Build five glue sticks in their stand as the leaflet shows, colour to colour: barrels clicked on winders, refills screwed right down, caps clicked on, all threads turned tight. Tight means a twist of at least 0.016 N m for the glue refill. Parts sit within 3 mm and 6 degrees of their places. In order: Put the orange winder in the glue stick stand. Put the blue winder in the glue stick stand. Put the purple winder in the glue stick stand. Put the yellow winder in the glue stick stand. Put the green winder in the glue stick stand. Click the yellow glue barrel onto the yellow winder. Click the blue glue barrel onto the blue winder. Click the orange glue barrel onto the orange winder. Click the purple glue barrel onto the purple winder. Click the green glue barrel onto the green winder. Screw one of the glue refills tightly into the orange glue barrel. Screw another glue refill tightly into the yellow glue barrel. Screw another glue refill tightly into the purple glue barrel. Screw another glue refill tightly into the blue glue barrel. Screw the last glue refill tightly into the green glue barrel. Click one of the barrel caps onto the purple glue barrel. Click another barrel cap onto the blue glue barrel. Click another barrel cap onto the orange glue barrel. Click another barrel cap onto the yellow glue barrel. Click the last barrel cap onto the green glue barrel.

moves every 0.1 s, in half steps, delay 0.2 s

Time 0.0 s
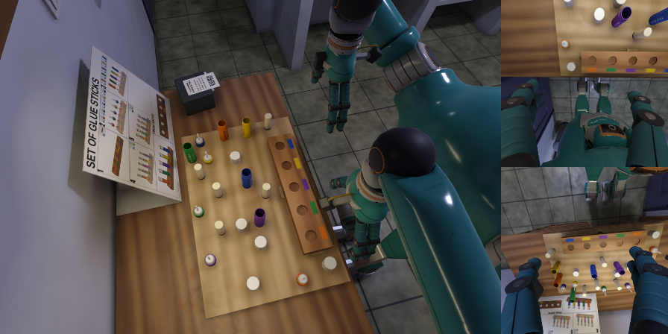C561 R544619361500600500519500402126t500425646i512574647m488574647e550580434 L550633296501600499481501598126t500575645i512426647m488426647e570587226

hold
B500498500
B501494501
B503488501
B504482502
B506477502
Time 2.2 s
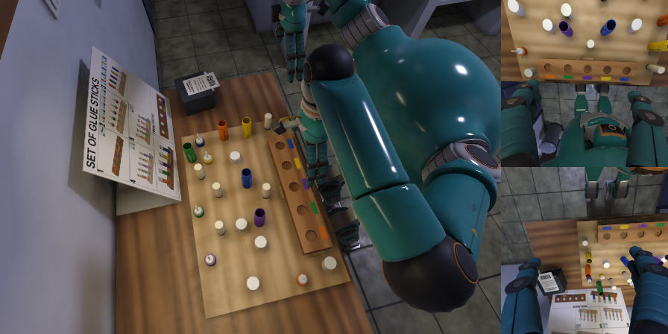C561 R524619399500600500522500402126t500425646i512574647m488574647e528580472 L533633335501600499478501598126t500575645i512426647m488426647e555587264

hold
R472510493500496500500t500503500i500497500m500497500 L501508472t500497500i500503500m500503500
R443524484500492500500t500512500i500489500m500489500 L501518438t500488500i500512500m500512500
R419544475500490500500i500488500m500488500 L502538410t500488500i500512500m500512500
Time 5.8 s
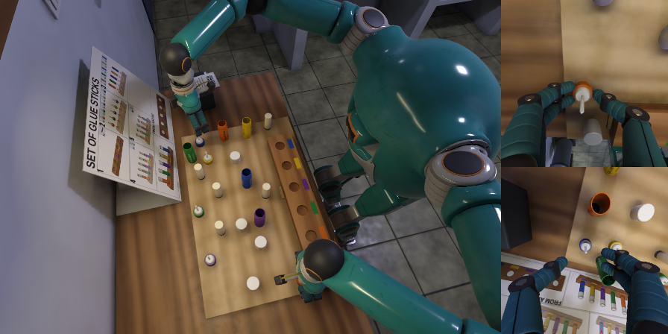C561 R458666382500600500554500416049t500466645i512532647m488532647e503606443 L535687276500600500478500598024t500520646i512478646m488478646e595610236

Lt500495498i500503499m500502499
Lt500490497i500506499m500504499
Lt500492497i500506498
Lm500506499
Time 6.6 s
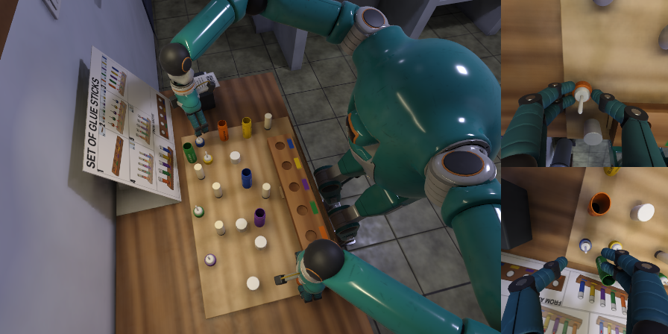C561 R458666382500600500554500416049t500466645i512532647m488532647e503606443 L535687276500600500478500598022t500518645i512479646m488479646e595609236

L516452553
L523462583
L524482595e448496510
L524500591t500491497i500507498m500506498e439498515
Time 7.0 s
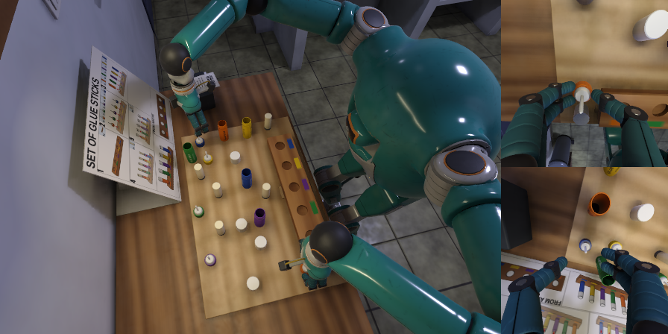C561 R458666382500600500554500416049t500466645i512532647m488532647e503606443 L538677287500600500478500598022t500518645i512479646m488479646e593608237

L519512569m500507498
L512516542
L505512520
hold
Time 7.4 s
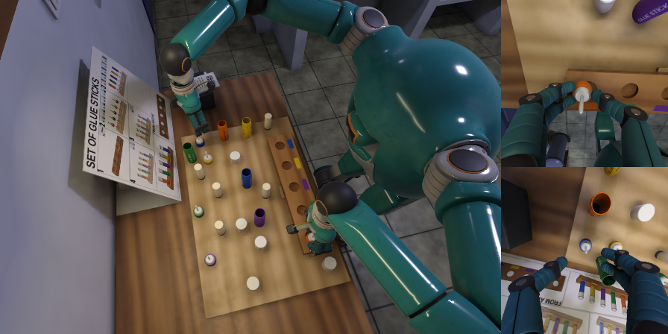C561 R458666382500600500554500416049t500466645i512532647m488532647e503606443 L542678301500600499478501598022t500518645i512479646m488480646e583608239

L500502500
hold
hold
hold
hold
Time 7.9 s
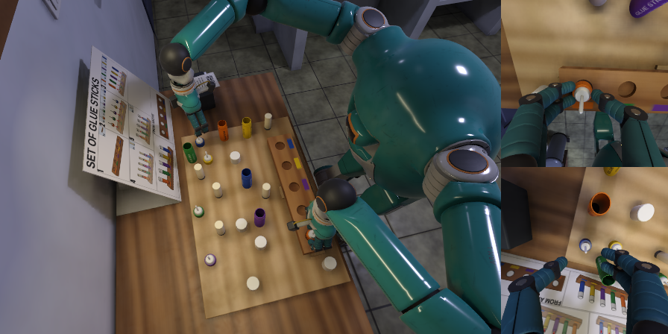C561 R458666382500600500554500416049t500466645i512532647m488532647e503606443 L542680303500600500478500598022t500518645i512479646m488480646e581609239

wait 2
L500502502
L500502504
L500504502
L500506500
L500510500
L500510500
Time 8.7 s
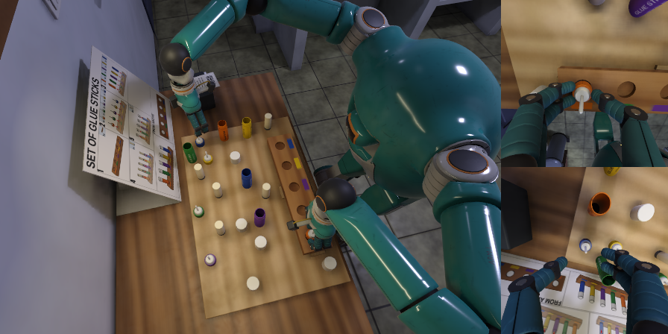C561 R458666382500600500554500416049t500466645i512532647m488532647e503606443 L542680303500600500478500598022t500518645i512479646m488480646e580609239

L500506500
hold
hold
R496532496t500504500i500496500m500496500 Lt500493498i500506499m500505499
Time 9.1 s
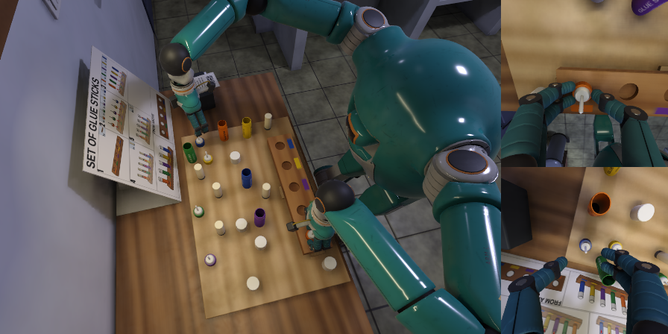C561 R458666382500600500554500416049t500466645i512532647m488532647e503606443 L542682303500600500478500598022t500518645i512479646m488480646e580610239

R494566494t500505500i500495500m500495500e494528494 Lt500498499i500502499m500502499
R496584498e494534498 Lt500501500i500499500m500499500
R500580500t500505500i500495500m500495500e496532502 Lt500502500i500498500m500498500
R502558500t500505500i500495500m500495500 Lt500503500i500496500m500497500
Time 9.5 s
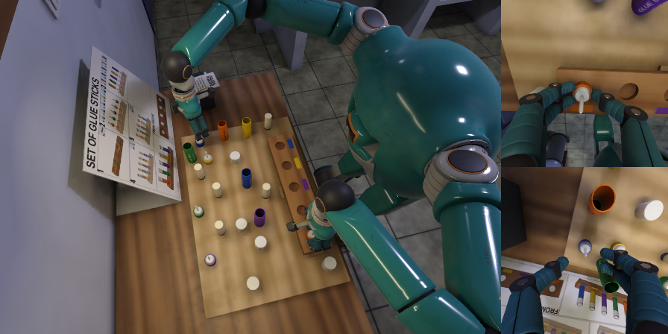C561 R458674382500600500554500416044t500468645i512530647m488530647e502609442 L543682303500600500478500598022t500519645i512479647m488479646e580610239

R500526498t500505500i500495500m500495500 Lt500504500i500495500m500496500
R500510500t500505500i500495500m500495500 Lt500513500i500489500m500489500
Rt500505500i500495500m500495500 Li500492500m500491500
Rt500505500i500495500m500495500
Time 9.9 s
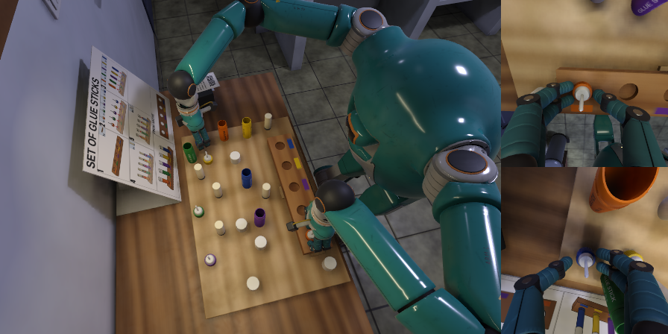C561 R458686381500600500554500416032t500475645i512524647m488524647e501615442 L542682303500600500478500598030t500523645i512474647m488476646e580610239

Rt500505500i500495500m500495500
Rt500499500i500495500m500495500
Rt500502499i500498499m500498499
R500496500t500507497i500496498m500496498 L498496500
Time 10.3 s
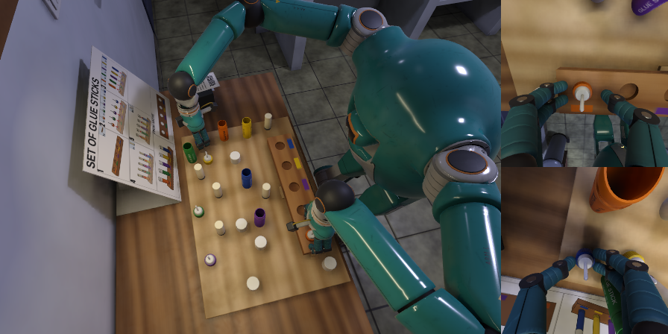C561 R458686382500600500554500416024t500478646i512519647m488519647e501615442 L542682303500600500478500598049t500533645i512467647m488468646e580610239

R500472500500502500500t500513496i500494498m500495498 L496470500
R506442500500504500500i500493498m500493498 L488438498
R524416497500504500500 L462420492
R546404496500506500500i500491497m500492497 L433418485
R574420493500506500500e519446529 L405442478e461486518
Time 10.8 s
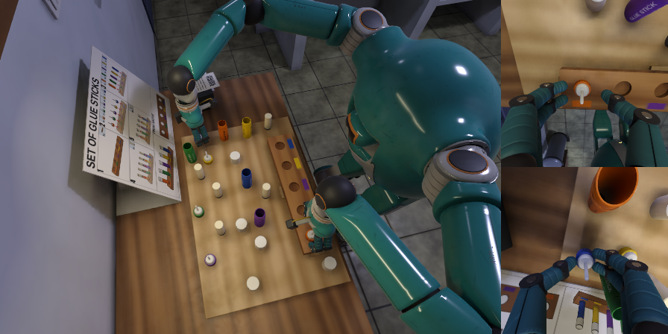C561 R458680381500600500553500415022t500480645i512519647m488519646e502612442 L541675303500600500478500598049t500533645i512467647m488468646e581608240

R600448492500506498500e519454531 L387472473e443500524
R614476489500506498500e517468529 L379494471e437508527
R618496489500506498500e513480523 L379506471
R622504489500508498500e511482514 L377510469
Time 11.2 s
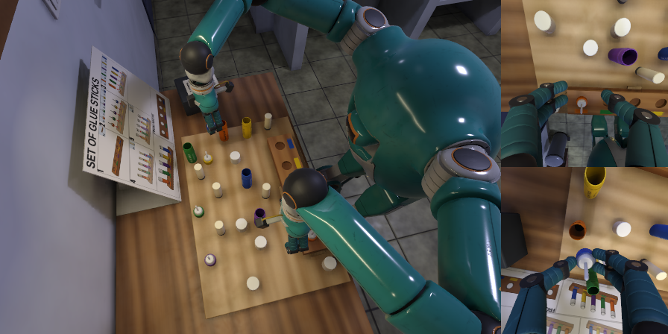C561 R477662380500600500549500413021t500480645i512519646m488519646e506600450 L518662298501600500478500598049t500534645i512467647m488468646e569606245

R622506489500508498500 L377510471
R622514489500506498500 L381512471
R616524489500506498500 L391514472
R600546490500506498500e491504474 L415516477
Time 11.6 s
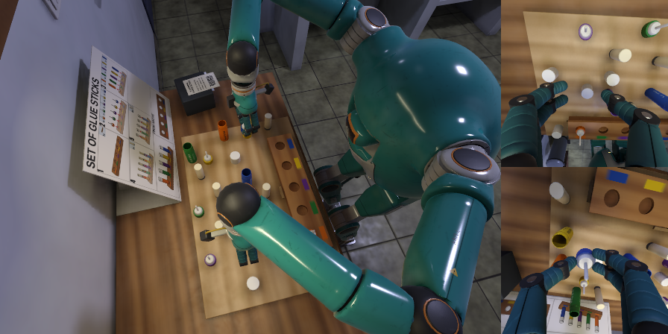C561 R503663377499600500544500410021t500480645i512519646m488519646e508596452 L491664292501600501478500598049t500534645i512467647m488468646e554610255

R580562493500506498500e487514469 L441516484
R548558496500506496500e487520477 L472510491
R520548497e489520486
R506528498
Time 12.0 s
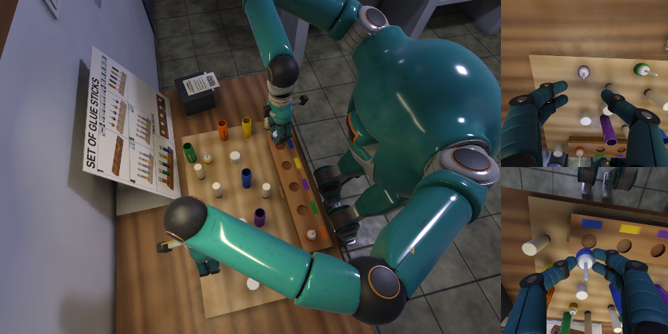C561 R521672375499600500540500408021t500480645i512519646m488519646e506598447 L476666288501600501478500598049t500534645i512467647m488468646e546612262

R502510500 L500502500
hold
hold
hold
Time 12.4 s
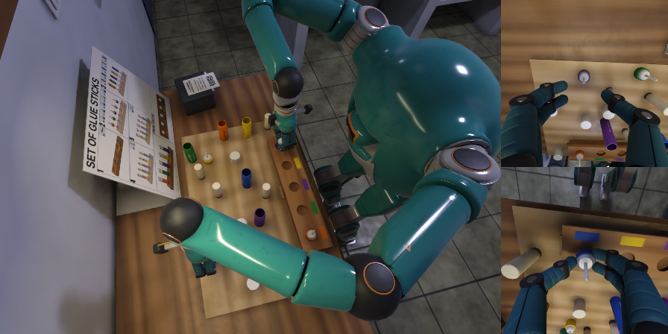C561 R524679375500600500539500408021t500480645i512519646m488519646e505600445 L475667288500600500478500598049t500534645i512467647m488468646e545612263

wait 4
R496504500
R494506498
R496506498
R500508500
R500510500
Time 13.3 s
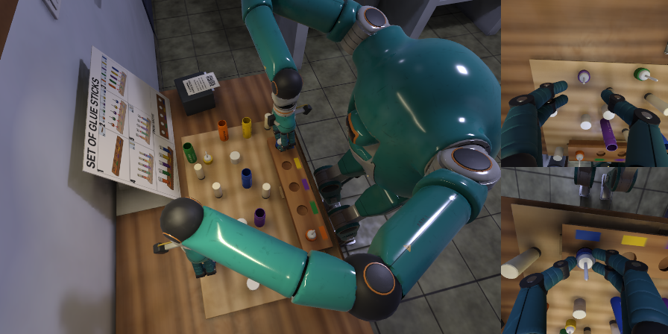C561 R523680375500600500539500408021t500480645i512519646m488519646e505601445 L475667288500600500478500598049t500534645i512467647m488468646e545612263

R500510500
R500506500
hold
hold
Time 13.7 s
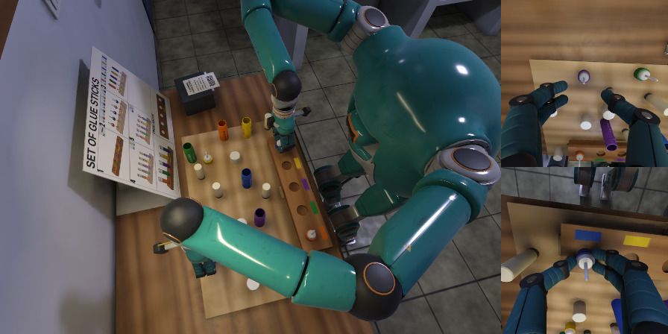C561 R523682375500600500539500408021t500480645i512519646m488519646e504602445 L475667288500600500478500598049t500534645i512467647m488468646e545612263

Rt500507497i500494498m500494498 L498532502t500496500i500504500m500504500
Rt500503499i500498499m500498499 L498566502t500495500i500505500m500505500
Rt500499500i500501500m500501500 L500586500t500495500i500505500
Rt500498500i500502500m500502500 L500582500t500495500i500505500m500505500
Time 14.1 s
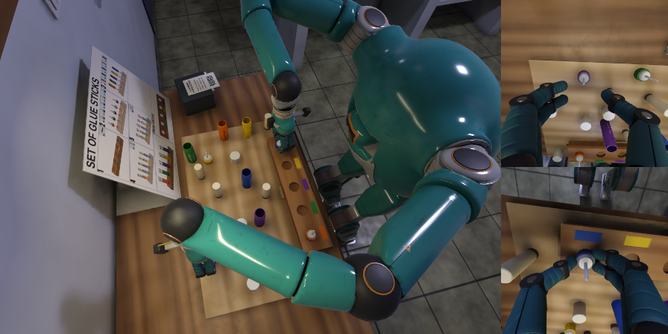C561 R523682375500600500539500408021t500480645i512519646m488519646e504602445 L475669288500600500478500598048t500533645i512468647m488468646e545613263

Rt500497500i500503500m500503500 L500558500t500495500i500505500m500505500
Rt500496500i500504500m500504500 L500530500t500495500i500505500
Rt500488500i500512500m500512500 L500510500t500495500i500505500m500505500
Rt500490500 Lt500495500i500505500m500504500
